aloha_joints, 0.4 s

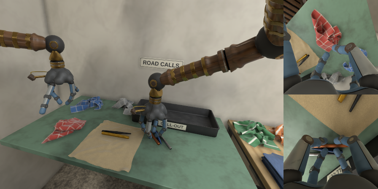R joints 35 74 -122 100 66 -63 84, 581 -110 28, 0 0 -100, 99 -15 0, 34, tips 0 -27 179, 27 0 179, -1 27 179, -27 1 179. L joints 78 71 -109 122 64 -84 -31, 509 359 158, 0 -1 -100, -18 98 0, 18, tips 0 19 179, 146 0 158, 0 -19 179, -143 0 160. Torso joints 479. Base. Camera -42 -196 485, 90 22 -36, 26 -96 6
[1.359, 1.243, -1.907, 2.130, 1.117, -1.473, -0.543, 0.09, 0.000, 0.019, 0.179, 0.146, 0.000, 0.158, 0.000, -0.019, 0.179, -0.143, 0.000, 0.160, 0.606, 1.289, -2.121, 1.745, 1.148, -1.104, 1.472, 0.18, 0.000, -0.027, 0.179, 0.027, 0.000, 0.179, -0.001, 0.027, 0.179, -0.027, 0.001, 0.179, 0.479, 0.000, 0.000, 0.000]

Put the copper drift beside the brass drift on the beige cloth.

[1.359, 1.243, -1.907, 2.131, 1.117, -1.473, -0.543, 0.09, 0.000, 0.018, 0.178, 0.145, 0.000, 0.158, 0.000, -0.019, 0.179, -0.146, 0.000, 0.157, 0.601, 1.281, -2.121, 1.746, 1.143, -1.104, 1.479, 0.18, 0.000, -0.027, 0.179, 0.028, 0.000, 0.179, 0.000, 0.027, 0.179, -0.027, -0.001, 0.180, 0.479, 0.000, 0.000, 0.001]
